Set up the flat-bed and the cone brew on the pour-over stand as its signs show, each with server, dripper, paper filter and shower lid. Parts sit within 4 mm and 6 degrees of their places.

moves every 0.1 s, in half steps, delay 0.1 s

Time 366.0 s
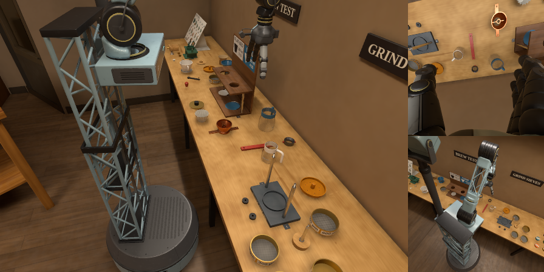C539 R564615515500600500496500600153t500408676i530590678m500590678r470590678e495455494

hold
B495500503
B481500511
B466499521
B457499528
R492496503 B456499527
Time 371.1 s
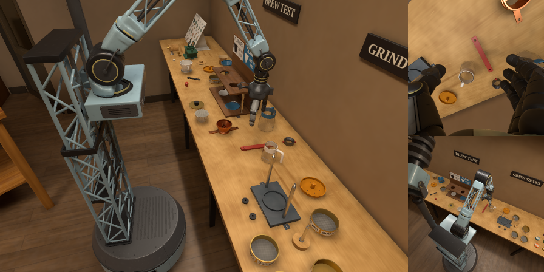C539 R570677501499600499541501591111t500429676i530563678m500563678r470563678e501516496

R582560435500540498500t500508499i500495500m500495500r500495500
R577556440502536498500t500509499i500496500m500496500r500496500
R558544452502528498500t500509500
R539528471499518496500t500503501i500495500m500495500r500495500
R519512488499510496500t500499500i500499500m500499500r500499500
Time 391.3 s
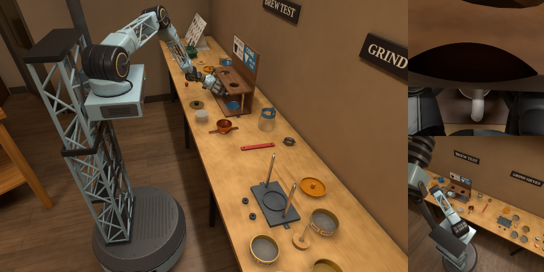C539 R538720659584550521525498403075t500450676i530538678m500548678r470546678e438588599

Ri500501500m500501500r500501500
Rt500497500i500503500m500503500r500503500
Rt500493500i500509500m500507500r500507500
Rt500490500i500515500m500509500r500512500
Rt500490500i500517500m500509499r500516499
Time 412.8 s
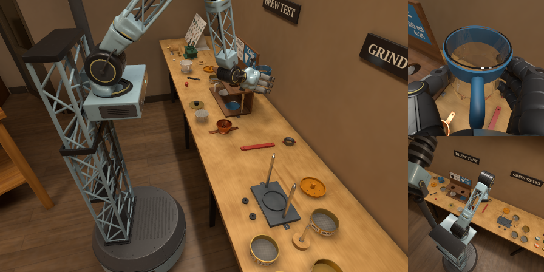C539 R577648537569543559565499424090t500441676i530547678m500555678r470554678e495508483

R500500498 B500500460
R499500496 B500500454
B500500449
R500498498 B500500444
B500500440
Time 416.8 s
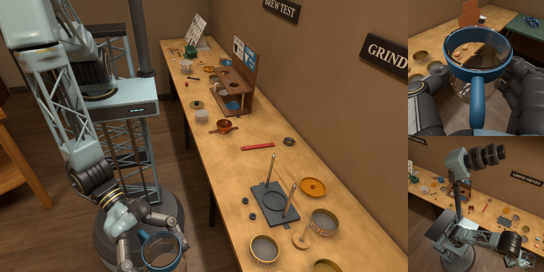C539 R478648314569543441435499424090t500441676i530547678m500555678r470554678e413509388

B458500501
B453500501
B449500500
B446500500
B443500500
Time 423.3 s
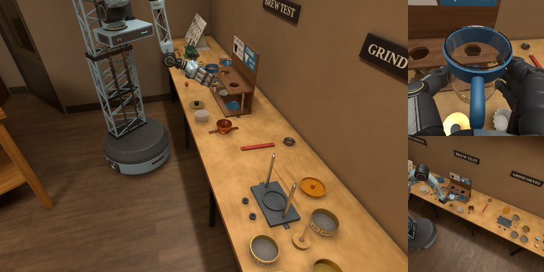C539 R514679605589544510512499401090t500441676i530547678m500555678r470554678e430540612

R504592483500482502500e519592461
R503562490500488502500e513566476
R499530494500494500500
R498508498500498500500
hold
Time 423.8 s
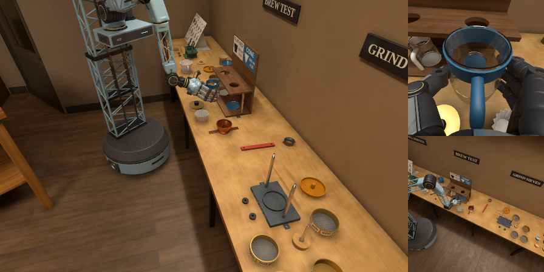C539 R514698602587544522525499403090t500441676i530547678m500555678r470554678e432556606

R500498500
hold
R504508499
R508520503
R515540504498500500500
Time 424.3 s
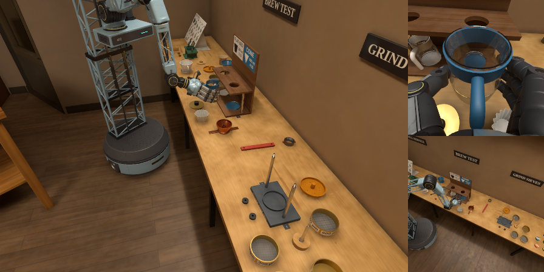C539 R515699602587544522525499403090t500441676i530547678m500555678r470554678e433558606

R521558505
R530562510
R536554510500502502500
R546536512
R557518517e529524524
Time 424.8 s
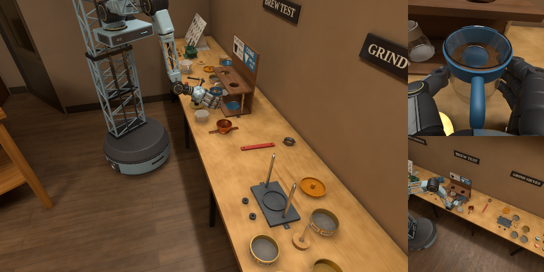C539 R523714604587545522525499403090t500441676i530547678m500555678r470554678e439572606

R563508518
R563502518
R548500512
R531500508
R517500504
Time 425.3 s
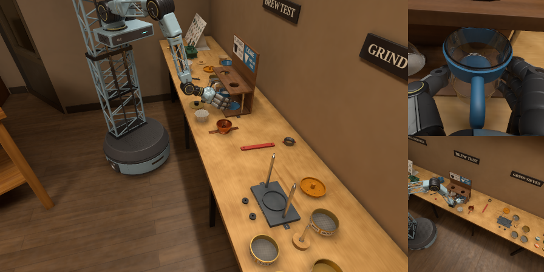C539 R538716607587545521524499403090t500441676i530547678m500555678r470554678e445576611

R507498505
hold
hold
R506500501
R517500504
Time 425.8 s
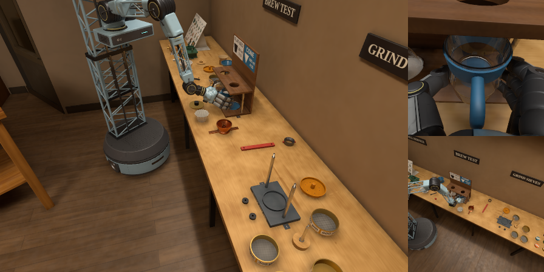C539 R540716608587545521524499403090t500441676i530547678m500555678r470554678e445576612

R531500508500500498500
R538500509
R535504508
R529504506
R517504506
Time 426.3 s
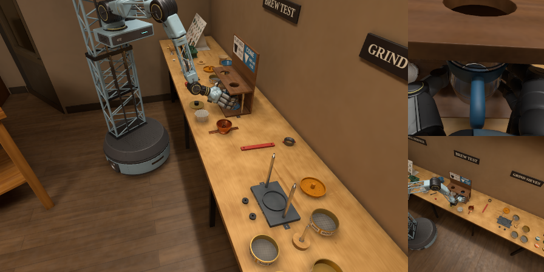C539 R549717610587544521524499403090t500441676i530547678m500555678r470554678e448580614

R508504503t500516500i500491499m500490500r500491500
R502504502t500505500i500497500m500496500r500497500
Rt500499500i500501500m500501500r500501500
hold
R500502502500498500500i500501500m500501500r500501500
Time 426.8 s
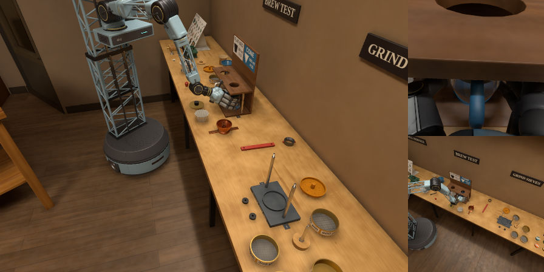C539 R550717611587544521524499403094t500439675i530548678m500556678r470555678e449581615

Rt500499500i500501500m500501500r500501500
Rt500497500i500503500m500503500r500503500
Rt500494500i500509500m500507500r500507500
Rt500491500i500515500m500509500r500509500
Rt500491500i500516500m500509500r500509500
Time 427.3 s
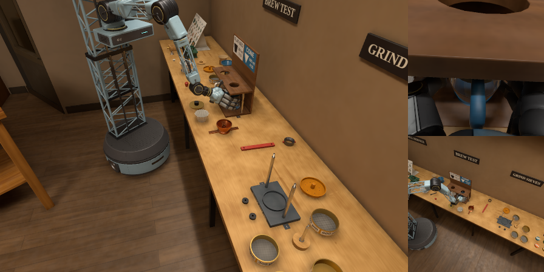C539 R550718611587544522525499403103t500435676i530555678m500561678r470560678e449581615

R500498498t500495500i500510500m500505500
Rt500499500
hold
R498500500
R492498497
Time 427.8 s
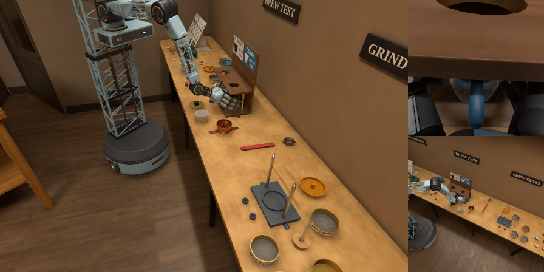C539 R550718611587544522525499403114t500430676i530567678m500567678r470567678e449581615

R481496494
R458490489
R435486484e482468486
R421482484500502502500
R418478492503504508500
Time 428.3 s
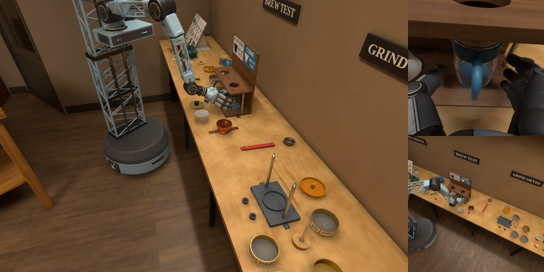C539 R537715608587545521524499403114t500430676i530567678m500567678r470567678e445575611

R415470517509510519500t500496500i500504500m500504500r500504500e464424485
R415460541514516530500t500493500i500508500m500507500r500508500e469396506
R420454565519522538500t500493500m500507500e483382539
R426458580520528542500t500495500i500505500r500505500e494382561
R434464595517528540500e500394575
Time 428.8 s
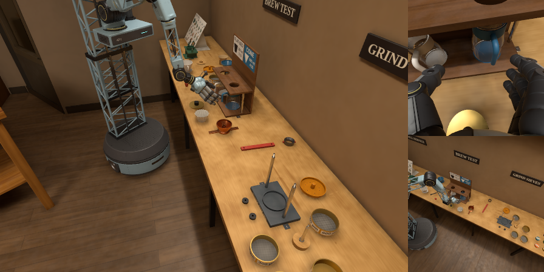C539 R515705620575564513504516401127t500424676i530575678m500574678r470575678e439548617

R439468607517528538500e505408582
R446474616519526534500e512424589
R453478619516526532500
R455484621514526530500
R457484623514526528500
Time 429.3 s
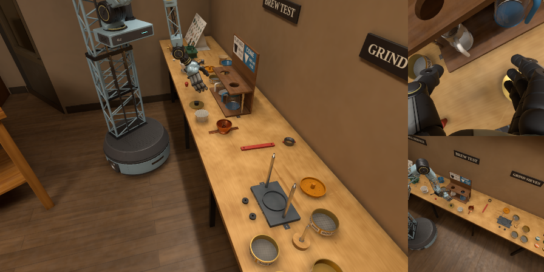C539 R500699650556583508472528408129t500422676i530576678m500575678r470576678e442528641

R459486622514528526500e516458609
R462488624511528525500
R462490624511526523500
R461490622509528523500
R462490614509528521500
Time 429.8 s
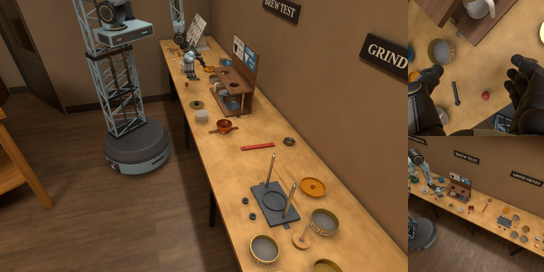C539 R489696683538592506443528423129t500422676i530576678m500575678r470576678e445519670

R466492611507526519500e497478615
R467492603507526519500e493482618
R468492599506524517500e486484613
R470494595504524516500e482488607
R473494586502522514500e481492599
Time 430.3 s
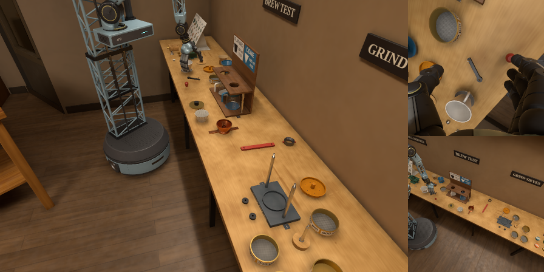C539 R480694712524597504422522442129t500422676i530576678m500575678r470576678e443514700

R474494580502520514500
R473496574502520512500
R475496570502520512500
R478496567501518510500
R478496565501518510500
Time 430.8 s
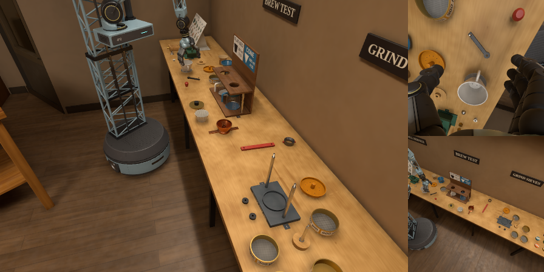C539 R473693732513599502410513458129t500422676i530576678m500575678r470576678e436513726

R478498563501518510500
R480498563499518508500
R478498563499518508500
R478496565499518510500
R480496561499516510500e448516581
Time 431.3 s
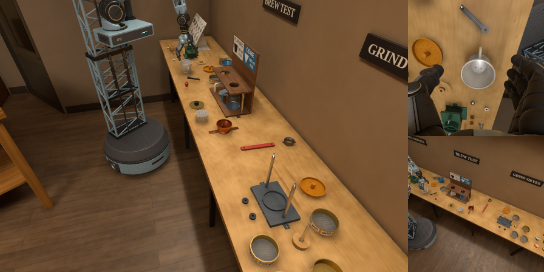C539 R467692750504600501403504475129t500422676i530576678m500575678r470576678e424515749

R483498555499514506500e450518577
R485498540499510504500e459514558
R492498519e479506527
R498500502
R500500498
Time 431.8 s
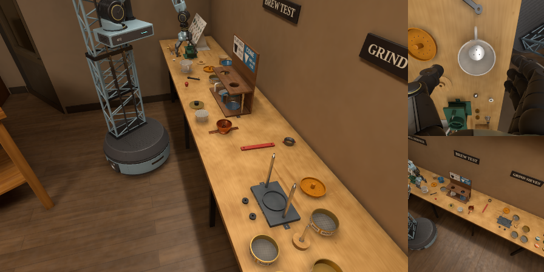C539 R464692759500600500402500483129t500422676i530576678m500575678r470576678e416518761

hold
R498506500500504500500
R498522500500508500500
R498544502500512500500
R498564502500516500500e537550517
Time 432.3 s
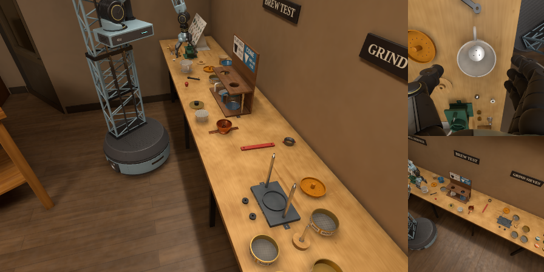C539 R464697759500600500401500488129t500422676i530576678m500575678r470576678e419521763

R498572502500518500500e537558521
R496566502502512500500e540552511
R496550501502506500500t500505500i500498500m500498500r500497500e536538499
R500532498t500508500i500494500m500494500r500494500e529524492
R500518500t500511500i500491500m500491500r500491500e519514491
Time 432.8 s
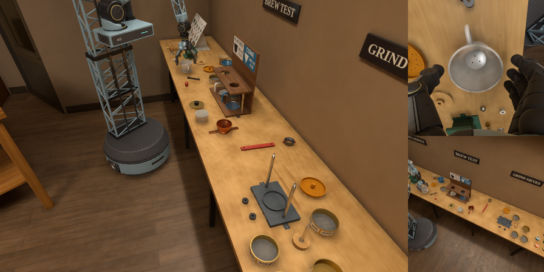C539 R463713760500600500400500498123t500426676i530573678m500573678r470573678e428534766

R500508500t500510500i500489500m500489500r500489500e509504495
Ri500489500m500489500r500489500e504500498
Rt500505500i500489500m500489500r500489500
Rt500492500i500489500m500501500r500489500
Ri500489500r500488500
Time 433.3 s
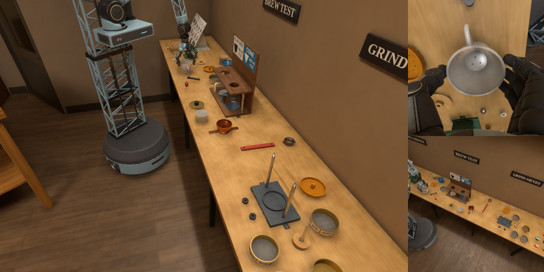C539 R463714760500600501400500498107t500432676i530557678m500562678r470556678e429534765

Ri500488500r500488500
Rt500506500i500500499m500499500r500500501
Rt500514501i500500499m500495500r500501500
Rt500520501i500498500m500492501r500498500
R500492500t500517500i500492500m500492500r500492499
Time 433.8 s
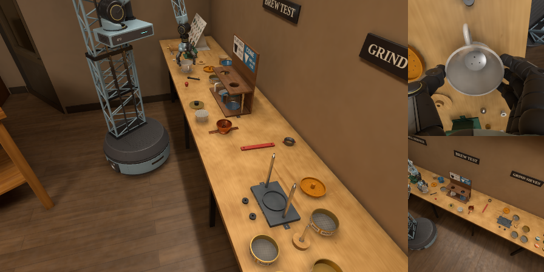C539 R463714760500600501400500498105t500433676i530553678m500561678r470552678e429534765

R500480500t500518500i500486500m500490500r500486499
R500462500i500486499m500489500
R500440500
R500434500
R500450498
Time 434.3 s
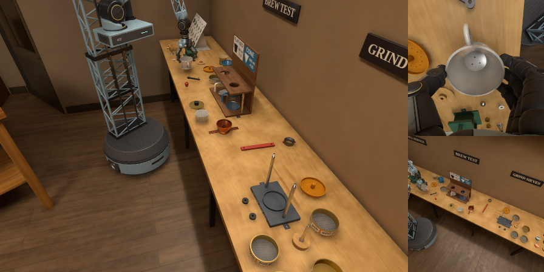C539 R463703760500600501400500498103t500433676i530551678m500560678r470550678e421526766

R500470498
R500486500
hold
hold
R500500500
hold
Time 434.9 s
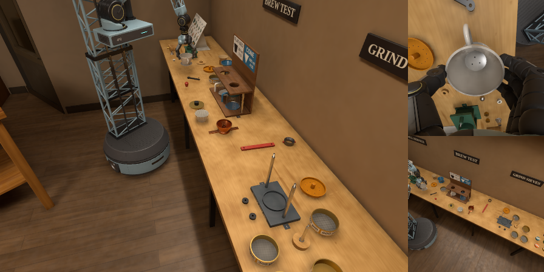C539 R463699760500600500400500498103t500433676i530551678m500560678r470550678e417524767

R500498500500498500500
R507492491500490500500
R516486480500480500500
R528476464500462500500
R538466455502448500500
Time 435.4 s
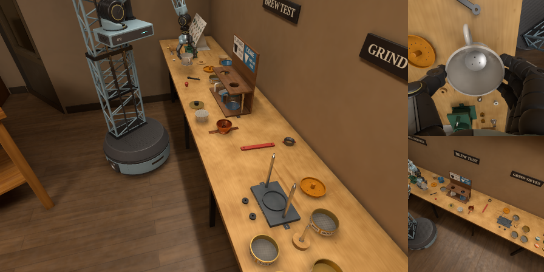C539 R467696756500600500402500481103t500433676i530551678m500560678r470550678e420521762

R544462448502442500500
R545462444502440500500
R543464446500438500500
R543464446500438498500
R543464444502438498500
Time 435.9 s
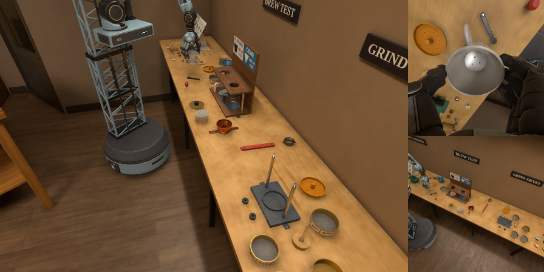C539 R479686741500600501429501430103t500433676i530551678m500560678r470550678e427514744

R545464444502440500500
R545466444500440500500
R543468446500438500500
R543468446502438500500
R543468444502440500500
